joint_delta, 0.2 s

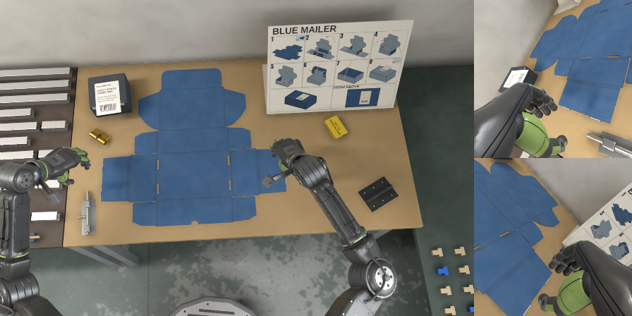R joints 75 38 -62 83 66 -71 16, 614 -174 103, 0 1 -100, 91 41 0, 44, tips 15 18 124, 21 77 125, 4 78 125, -12 80 122, -28 83 109. L joints 47 54 -15 82 74 -87 -25, 534 410 98, 0 0 -100, -85 53 0, 43, tips 15 -19 124, 21 -77 125, 4 -77 125, -12 -80 122, -28 -83 109. Torso joints 297. Base. Camera 176 -85 1290, 35 3 -94, 8 -100 0

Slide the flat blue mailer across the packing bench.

R523402486328501508432504t500496500i500502500m500502500r500500500l500500500 L613402416362444490433507t501505500i500498500m500498500r500500500l500500500 B500500500
